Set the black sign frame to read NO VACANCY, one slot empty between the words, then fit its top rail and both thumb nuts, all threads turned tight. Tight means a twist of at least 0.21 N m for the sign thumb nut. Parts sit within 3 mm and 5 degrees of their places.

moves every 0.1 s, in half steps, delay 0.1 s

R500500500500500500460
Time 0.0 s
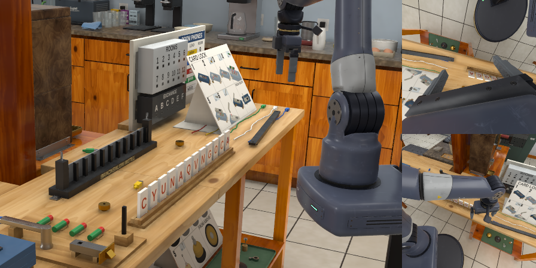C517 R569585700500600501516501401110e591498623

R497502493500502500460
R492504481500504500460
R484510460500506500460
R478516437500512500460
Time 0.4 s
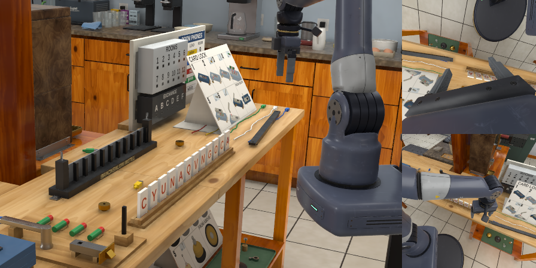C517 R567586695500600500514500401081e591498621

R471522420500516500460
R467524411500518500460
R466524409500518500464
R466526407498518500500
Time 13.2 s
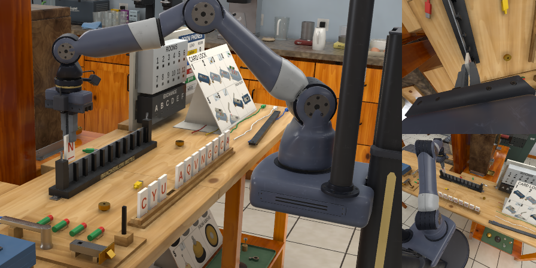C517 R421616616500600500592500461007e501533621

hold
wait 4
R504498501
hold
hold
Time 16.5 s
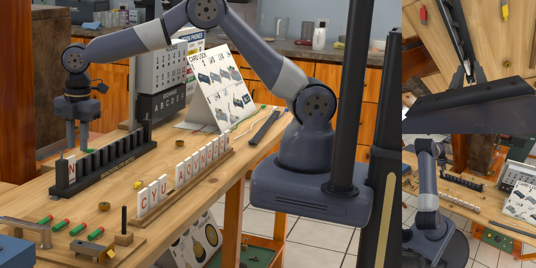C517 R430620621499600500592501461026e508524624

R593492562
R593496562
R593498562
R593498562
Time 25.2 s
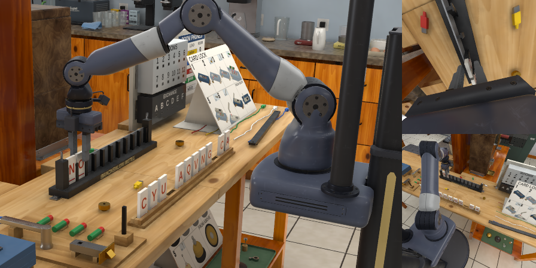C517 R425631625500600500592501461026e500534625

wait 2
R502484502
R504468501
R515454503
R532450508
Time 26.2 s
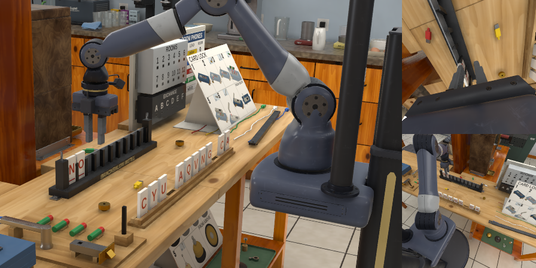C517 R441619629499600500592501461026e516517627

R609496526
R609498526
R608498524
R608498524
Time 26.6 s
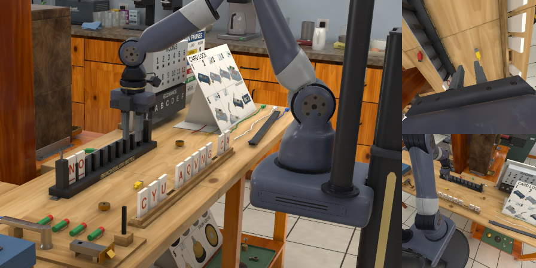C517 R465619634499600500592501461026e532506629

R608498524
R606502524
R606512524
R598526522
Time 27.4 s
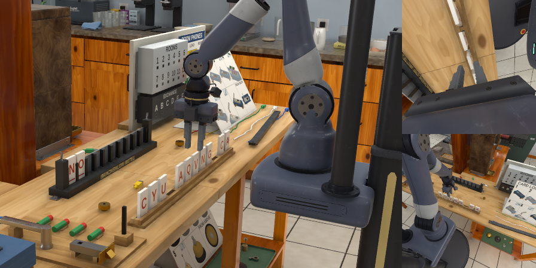C517 R502630642499600500592501461026e545501633

R502518502
hold
hold
R500500500
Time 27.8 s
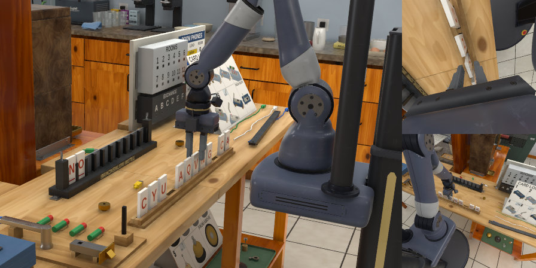C517 R502633642499600500592501461026e543502633

R500500500498500500474
hold
R500500500500500500500
hold
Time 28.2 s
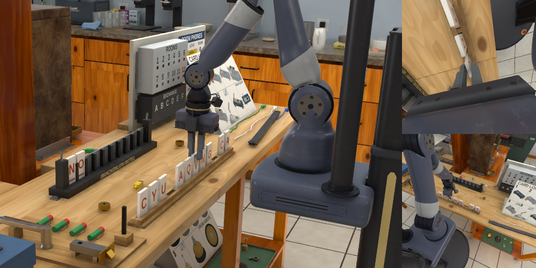C517 R502634642499600500592501461008e542502633

hold
R502500502
R502496502
R502484502
R500468500
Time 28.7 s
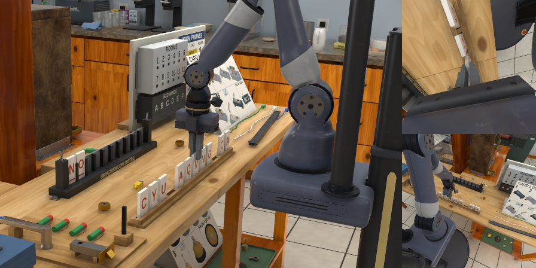C517 R502633642500600500592500461007e544501633

R493440503
R485420507
R467422510
R447436512
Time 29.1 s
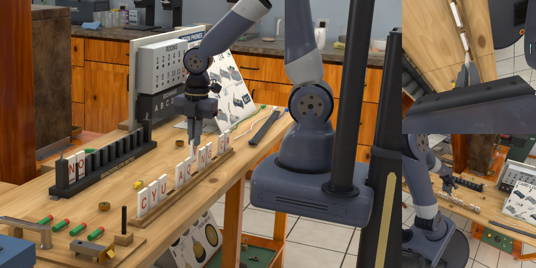C517 R499619643499600500592501461007e555498631

R421454511
R401472507
R391486505
R391492503
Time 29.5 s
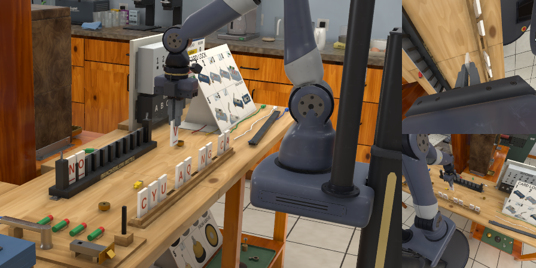C517 R481610645500600500592500461007e544501632

R393494502
R393496502
R393496502
R394498502
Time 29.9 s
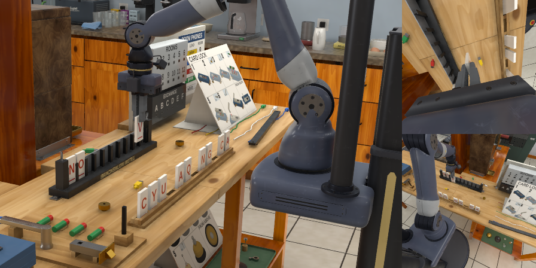C517 R456609646500600500592500461007e526510634

R403510502
R413522502
R445526502
R478526500
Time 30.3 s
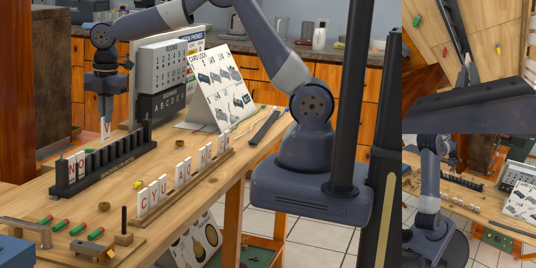C517 R436612646500600500592500461007e512521635

R496514501
hold
hold
hold
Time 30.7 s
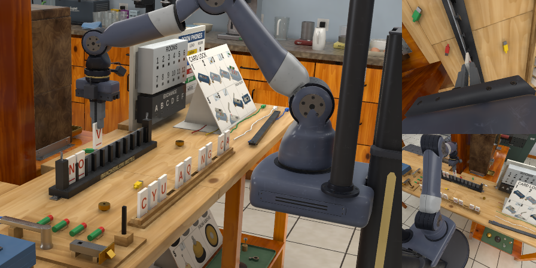C517 R434615646499600500592500461007e511522635

R502504500
R502510500
R502518500
R502522500
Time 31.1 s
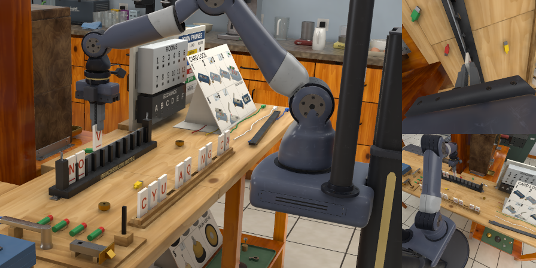C517 R434617646499600500592501461007e510523635

R502532500
R502540502
R502542502
R502538502
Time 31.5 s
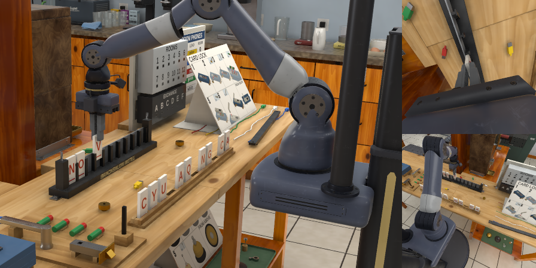C517 R434626646500600500592500461007e507526636

R502528500
R502516500
R504506499
hold
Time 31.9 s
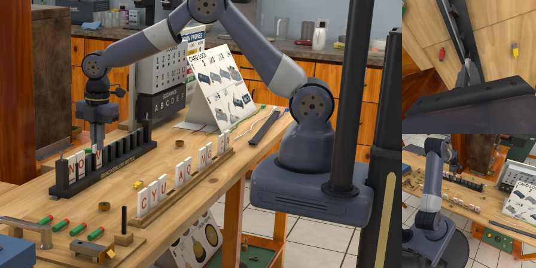C517 R434630646499600500592501461007e505528636

hold
R502500502500500498519
hold
hold
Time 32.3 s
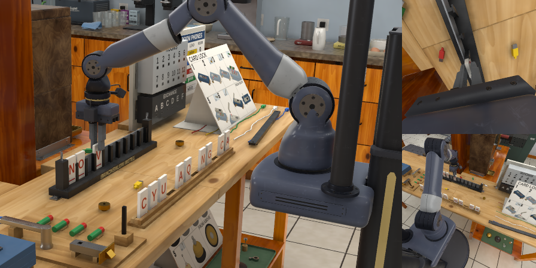C517 R434630646500600500592500461021e505528636

hold
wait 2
R502486500
R504470499
R513454495
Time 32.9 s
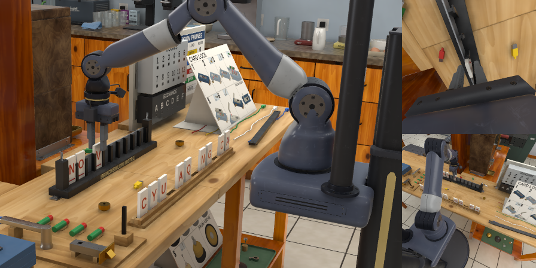C517 R434628646500600500592500461026e506527636

R528448488
R556458475
R580474462
R593484456
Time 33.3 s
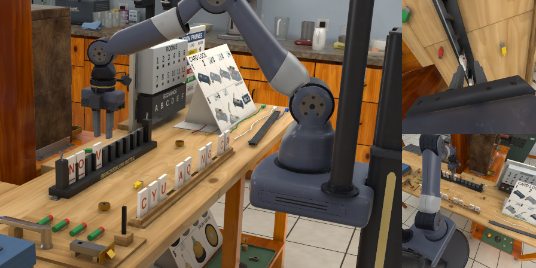C517 R443620642500600500592500461026e516517632

R599492455
R599498455
R598498457
R597500455
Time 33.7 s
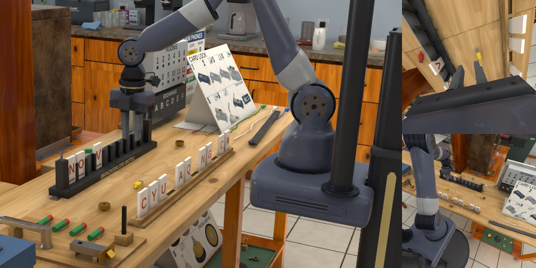C517 R464619631499600500592501461026e531506628

R597504455
R596514457
R588526461
R564546472
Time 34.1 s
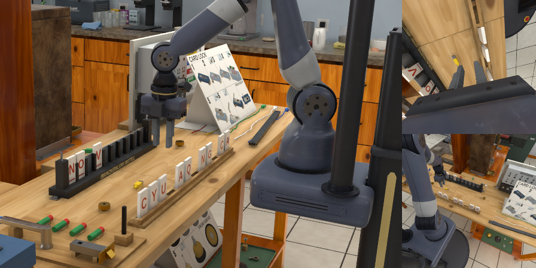C517 R485621621499600500592501461026e543501624

R538558485
R517552493
R506536499
R500518502
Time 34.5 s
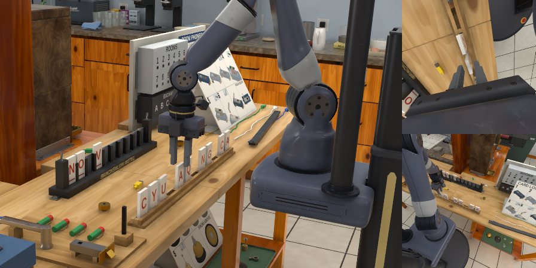C517 R492632618500600500592500461026e537504623

hold
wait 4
R500500500
hold
R500500500
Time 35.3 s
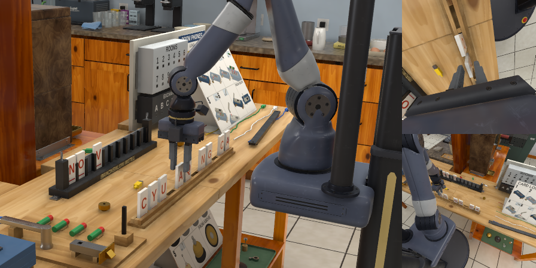C517 R491634618500600500592500461026e536504622

hold
hold
R502500502500500502474
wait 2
R500498500
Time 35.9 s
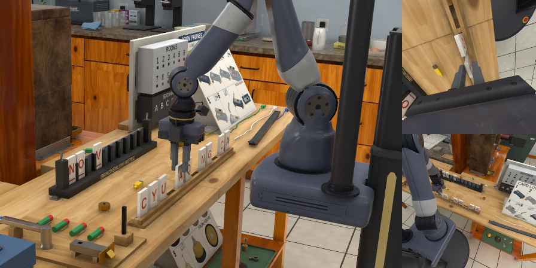C517 R492634618499600500592501461010e536504622

hold
hold
R500498502
R500486502
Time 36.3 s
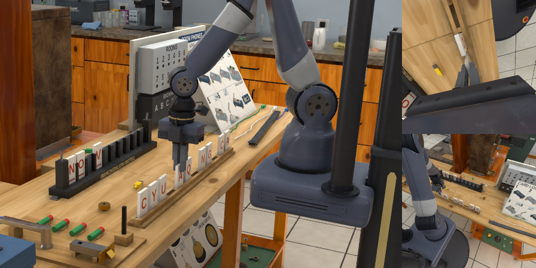C517 R491634618499600500592501461007e536504622

R500468502
R496442503
R487422507
R472422515
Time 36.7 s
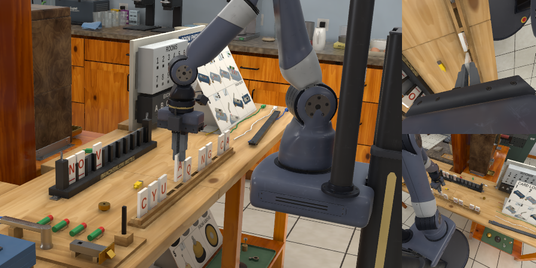C517 R490622618499600500592501461007e546500624

R456434527
R436452541
R421470554
R416486563
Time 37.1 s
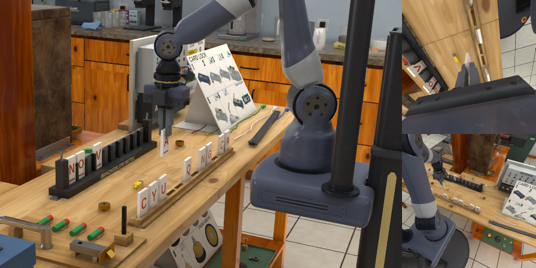C517 R477611627499600500592500461007e543501627

R415492565
R414494563
R414494563
R417496565
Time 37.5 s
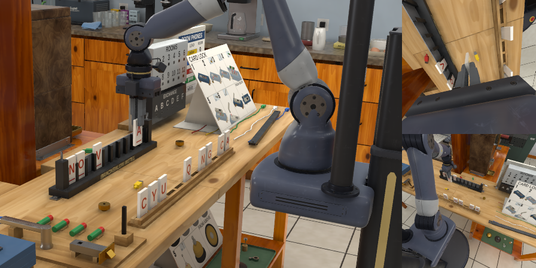C517 R458609641500600500592500461007e529508632

R417500565
R422510560
R434522549
R459528530
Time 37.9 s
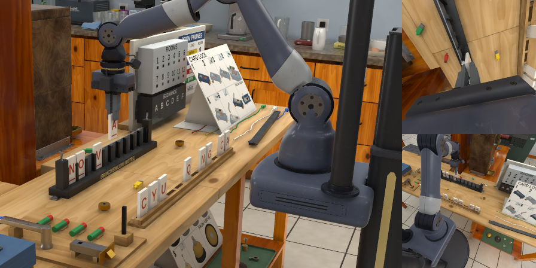C517 R440612654500600500592500461007e515518638

R484526513
R499514504
hold
R502498500
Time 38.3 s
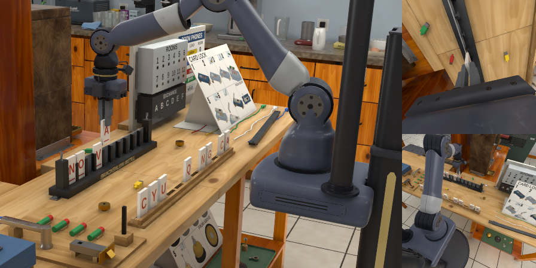C517 R438615656499600500592501461007e513521639

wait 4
R504496499
hold
hold
hold
R502504502
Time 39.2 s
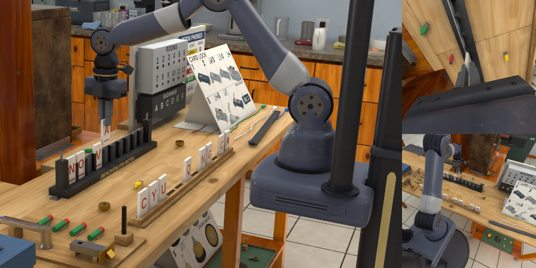C517 R438615655499600500592501461007e513521639

R502512502
R502518502
R502522502
R502532502
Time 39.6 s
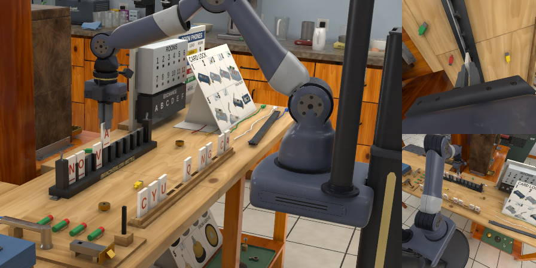C517 R438619656499600500592501461007e512522640

R502542500
R502542500
R502538500
R502528500
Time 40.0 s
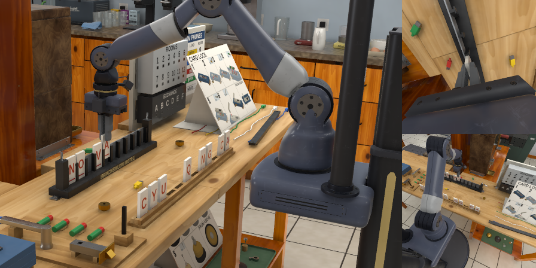C517 R438628656499600500592501461007e508526640

R502516500
R502506500
hold
hold
R502502500500500500519
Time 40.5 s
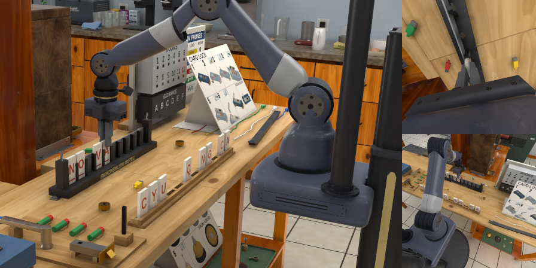C517 R438631656499600500592501461007e508527640

hold
hold
R502498502
hold
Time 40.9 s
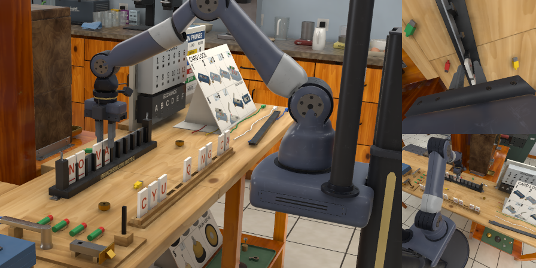C517 R438631656499600500592501461026e507527640

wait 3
R502484500
R502470500
R505458493
R510452480
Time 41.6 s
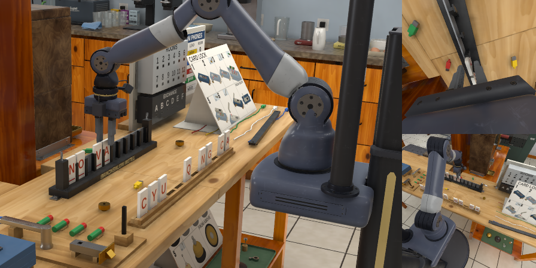C517 R438627655499600500592501461026e509524640

R522458453
R531470427
R536482412
R539492407
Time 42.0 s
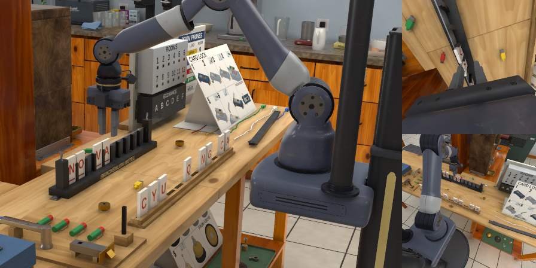C517 R443619643499600500592501461026e516517632

R539496405
R539498407
R539498407
R539498407
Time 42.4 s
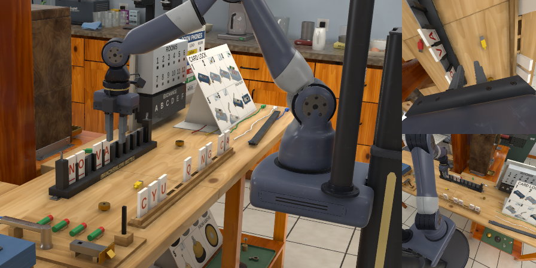C517 R451619622499600501592501461026e522513623

R539498407
R539498407
R539498407
R539498407
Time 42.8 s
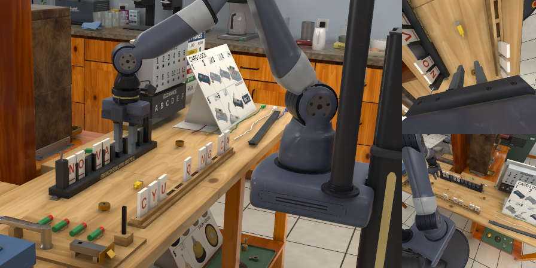C517 R459619601499600501592501461026e526510614

R537500407
R537506407
R536518412
R534530422
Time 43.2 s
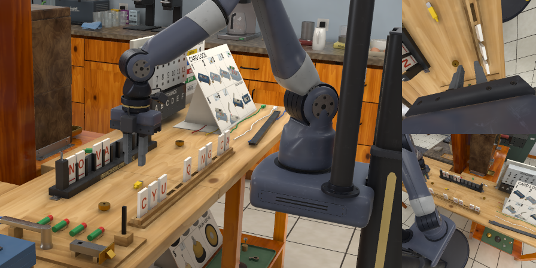C517 R467620580499600500592501461026e529511605

R524546446
R513556473
R505548493
R502532500
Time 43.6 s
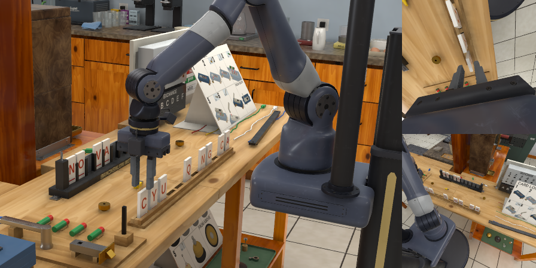C517 R471631570499600500592501461026e525515599

R502514502
R502504502
hold
hold
